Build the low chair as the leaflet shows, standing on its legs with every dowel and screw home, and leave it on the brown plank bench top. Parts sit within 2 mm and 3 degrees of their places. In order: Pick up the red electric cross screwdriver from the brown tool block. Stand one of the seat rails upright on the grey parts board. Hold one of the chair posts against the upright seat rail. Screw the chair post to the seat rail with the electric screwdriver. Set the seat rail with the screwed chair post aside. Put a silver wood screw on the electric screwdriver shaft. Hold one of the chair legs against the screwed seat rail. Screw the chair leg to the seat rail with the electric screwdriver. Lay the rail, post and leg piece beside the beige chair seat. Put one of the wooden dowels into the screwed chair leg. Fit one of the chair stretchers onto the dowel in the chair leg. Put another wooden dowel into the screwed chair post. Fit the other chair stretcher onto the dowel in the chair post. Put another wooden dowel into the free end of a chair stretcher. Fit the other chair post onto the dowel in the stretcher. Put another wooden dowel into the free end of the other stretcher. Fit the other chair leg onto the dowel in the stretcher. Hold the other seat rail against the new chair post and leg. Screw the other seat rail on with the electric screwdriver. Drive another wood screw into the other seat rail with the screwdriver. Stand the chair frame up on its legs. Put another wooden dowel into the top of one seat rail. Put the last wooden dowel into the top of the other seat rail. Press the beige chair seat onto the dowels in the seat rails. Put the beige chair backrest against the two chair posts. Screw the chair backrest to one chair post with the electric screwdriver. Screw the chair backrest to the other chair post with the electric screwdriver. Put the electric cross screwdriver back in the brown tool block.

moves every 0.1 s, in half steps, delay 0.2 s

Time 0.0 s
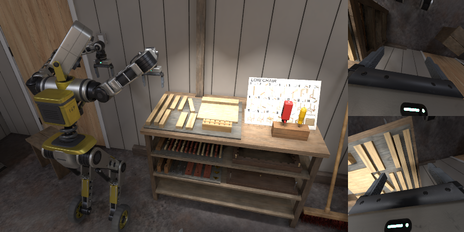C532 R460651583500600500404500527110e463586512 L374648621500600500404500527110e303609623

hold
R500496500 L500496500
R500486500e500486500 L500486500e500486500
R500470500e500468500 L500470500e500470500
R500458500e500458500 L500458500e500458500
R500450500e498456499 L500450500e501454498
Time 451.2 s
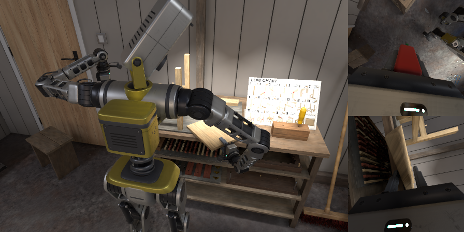C532 R556708507478500598500400500038e576645421 L403637534500600500526500403042e348603491

R464500507501564498500e438558488
R465500523501564498500e418568506
R467500538500562500500e401572523
R466500548498560499500e393566542
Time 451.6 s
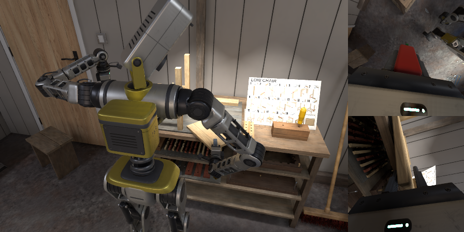C532 R548708507525499597500400499038e563657417 L403637534500600500526500403042e348603491

R468500549498554499500e390552560
R474500541500540500500
R483498527499526502500
R491500514499514502500
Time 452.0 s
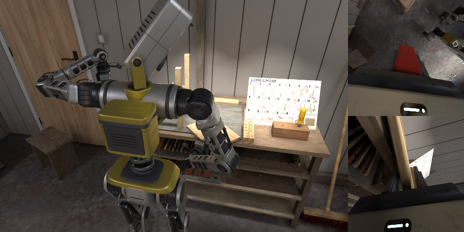C532 R540708518566499576500400500038e540668428 L403637534500600500526500403042e348603491

hold
hold
hold
hold
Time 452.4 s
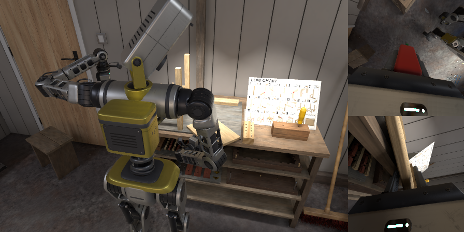C532 R539708520570500571500400500038e536669431 L403637534500600500526500403042e348603491

R497496497
R497494495500498500462
hold
hold
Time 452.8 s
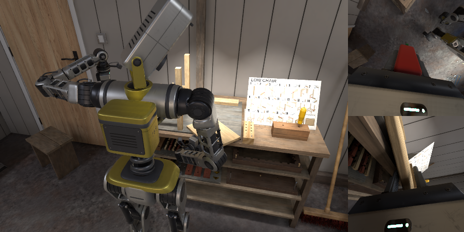C532 R539707519570500572500400500036e537669430 L403637534500600500526500403042e348603491

hold
hold
hold
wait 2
R502496501
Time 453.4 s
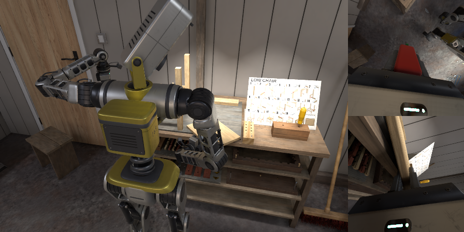C532 R539707519570501572501400501018e537669430 L403637534500600500526500403042e348603491

hold
R500496500
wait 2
R500488500
R500478500
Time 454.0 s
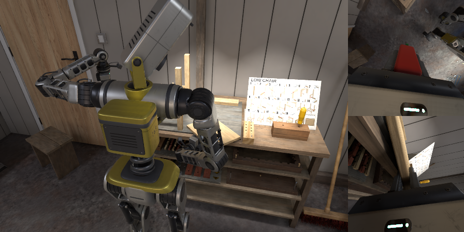C532 R539707519570501572501400501018e537669430 L403637534500600500526500403042e348603491

R500466500
R500456500
R506452502504498498500
R511452506
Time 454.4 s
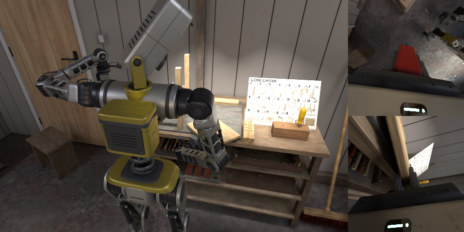C532 R539702519569502572501400502018e540668428 L403637534500600500526500403042e348603491

R521452515504494495500e534488502
R534452525504492495500e546484507
R548446534503488497500e555478506
R557438541504486498500e562470504
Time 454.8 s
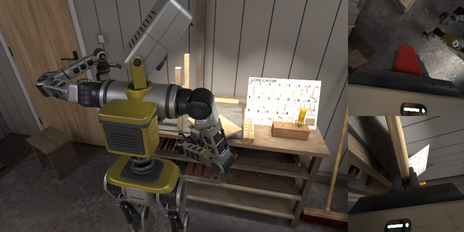C532 R542692522567502574501400501018e548666427 L403637534500600500526500403042e348603491

R561432545505486497500
R560434544505486497500
R557430541504482498500
R551424539504478498500
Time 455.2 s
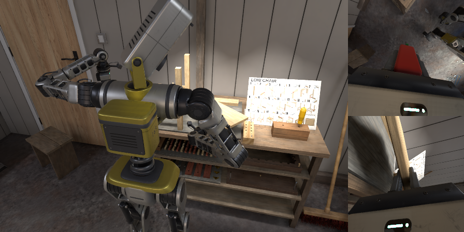C532 R555679531558502581501400501018e561658427 L403637534500600500526500403042e348603491

R539414532505474497500
R524408525505468497500e570426490
R509402515504460498500e569414482
R495398506504454498500
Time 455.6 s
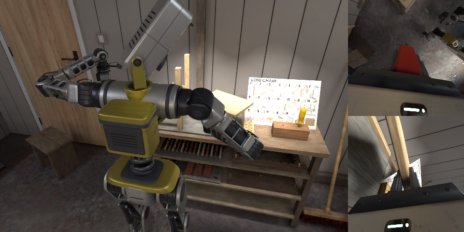C532 R564663539541501591501400501018e576644426 L403637534500600500526500403042e348603491

R486396501504454498500
R484396500504454498500
R484396500506454499500
R483398499504454501500
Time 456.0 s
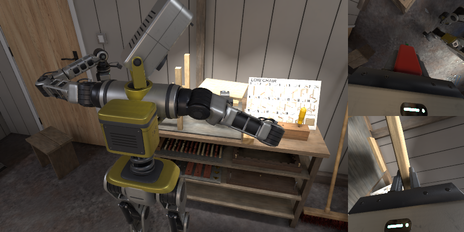C532 R563641541506501600500400501018e588624420 L403637534500600500526500403042e348603491

R484408497504458501500
R490422497503464500500
R494424498502466501500
R490406497504462501500
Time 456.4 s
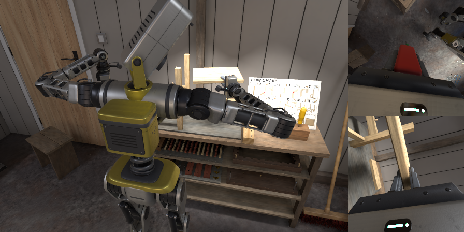C532 R559621540470501595499400501018e589621417 L403637534500600500526500403042e348603491

R487398494506456502500
R486398491505456504500
R488410493505462504500
R489434494505472504500
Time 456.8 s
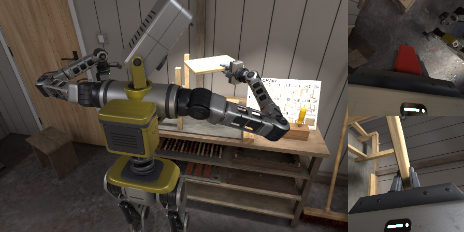C532 R557601539440502580498400502018e588624429 L403637534500600500526500403042e348603491

R494460495505484504500
R498480499503494503500
hold
hold
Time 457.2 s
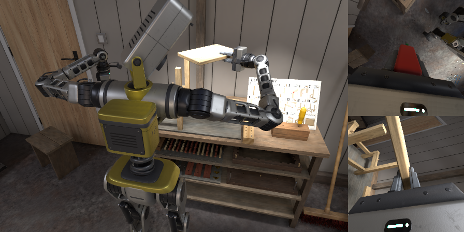C532 R555590538426501567499400500018e587623438 L403637534500600500526500403042e348603491

hold
R501496498503500505500
B502500502
B512500508
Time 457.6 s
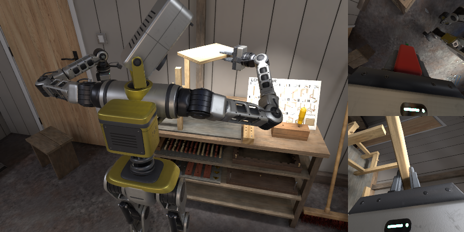C532 R555589538426501567499400500018e587623437 L403637534500600500526500403042e348603491

B526500518
B540501528
R498502509 L499500504 B550502535
B556502539
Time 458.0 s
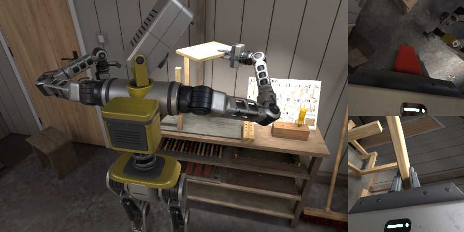C532 R552589552423500563500400500018e589623454 L400637540500600500531500405042e348603495

R497496500 B556502539
B551502536
L500498497 B542501530
B530501522
